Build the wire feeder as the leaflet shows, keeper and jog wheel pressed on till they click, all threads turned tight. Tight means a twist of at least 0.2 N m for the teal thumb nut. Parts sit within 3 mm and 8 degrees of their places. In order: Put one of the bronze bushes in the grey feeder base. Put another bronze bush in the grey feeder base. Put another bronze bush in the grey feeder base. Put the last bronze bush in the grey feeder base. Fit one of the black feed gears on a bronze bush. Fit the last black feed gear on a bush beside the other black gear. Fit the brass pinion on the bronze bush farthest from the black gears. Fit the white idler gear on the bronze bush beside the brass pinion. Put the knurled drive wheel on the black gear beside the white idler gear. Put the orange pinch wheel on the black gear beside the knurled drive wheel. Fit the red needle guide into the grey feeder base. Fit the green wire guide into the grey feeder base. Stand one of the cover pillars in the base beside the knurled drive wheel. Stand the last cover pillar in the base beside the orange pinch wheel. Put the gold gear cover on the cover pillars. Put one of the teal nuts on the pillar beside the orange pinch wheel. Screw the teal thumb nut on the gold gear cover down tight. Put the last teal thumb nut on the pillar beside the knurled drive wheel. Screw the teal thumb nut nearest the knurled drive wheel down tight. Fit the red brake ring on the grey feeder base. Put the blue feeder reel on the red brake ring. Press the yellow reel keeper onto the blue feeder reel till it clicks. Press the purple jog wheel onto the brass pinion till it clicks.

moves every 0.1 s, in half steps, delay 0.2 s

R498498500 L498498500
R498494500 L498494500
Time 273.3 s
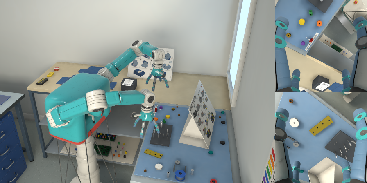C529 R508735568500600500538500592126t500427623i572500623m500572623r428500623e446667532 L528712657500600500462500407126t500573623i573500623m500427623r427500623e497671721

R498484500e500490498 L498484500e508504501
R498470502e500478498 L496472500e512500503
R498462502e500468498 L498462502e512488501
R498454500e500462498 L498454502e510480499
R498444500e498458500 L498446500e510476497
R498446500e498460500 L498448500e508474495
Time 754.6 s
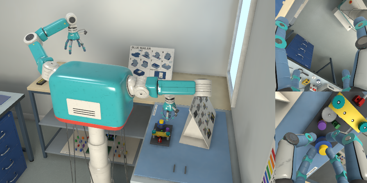C529 R546751621500600500405500532028t500480623i520500623m500521623r479500623e580665565 L385669708500600500597500474126t500573623i573500623m500427623r427500623e327644678

R497476492500506500500
hold
hold
hold
hold
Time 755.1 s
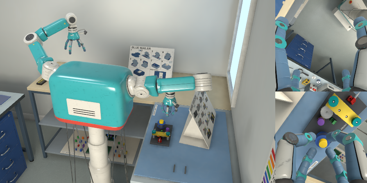C529 R546745620500600500406500535029t500479623i521500623m500521623r479500623e579659564 L385669708500600500597500474126t500573623i573500623m500427623r427500623e327645678

hold
hold
hold
hold
hold
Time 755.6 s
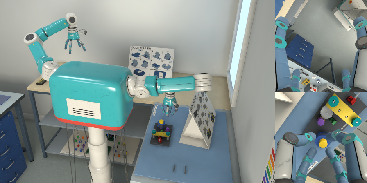C529 R546745620500600500406500535029t500479623i521500623m500521623r479500623e579659564 L385669708500600500597500474126t500573623i573500623m500427623r427500623e327645678

hold
hold
hold
hold
hold
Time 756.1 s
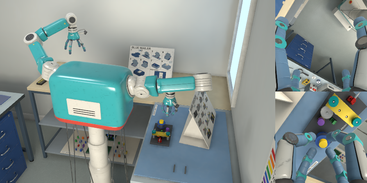C529 R546745620500600500406500535029t500479623i521500623m500521623r479500623e579659564 L385669708500600500597500474126t500573623i573500623m500427623r427500623e327645678

done
